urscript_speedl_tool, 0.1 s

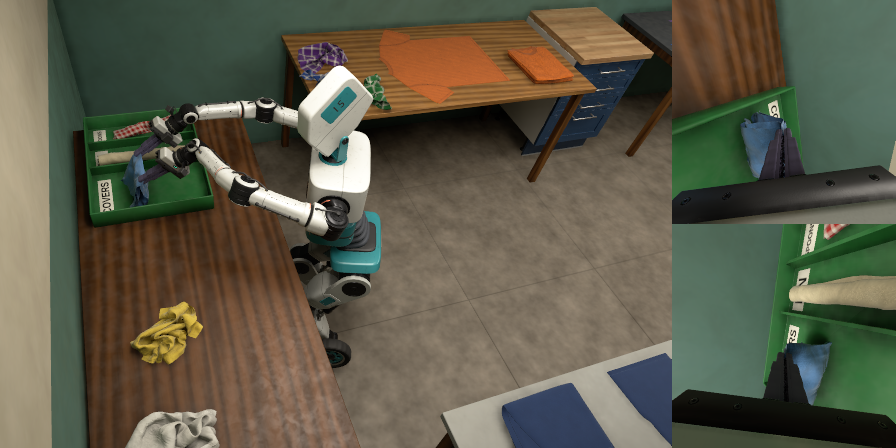R -592 1449 1566, -74 60 -31, 57 80 20, 2. L -541 1446 1427, -80 58 -11, -56 -81 -20, 3. Base. Camera 1606, 9 74 66, 99 -12 0

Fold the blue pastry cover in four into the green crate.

speedl(in_tool([0.003, 0.094, -0.027, -0.21, 0.00, 0.01]), a=5) # right
rq_move(255) # right
speedl(in_tool([-0.005, -0.094, -0.028, 0.21, -0.03, -0.07]), a=5) # left
rq_move(246) # left
set_base([0.000, 0.000, 0.00])
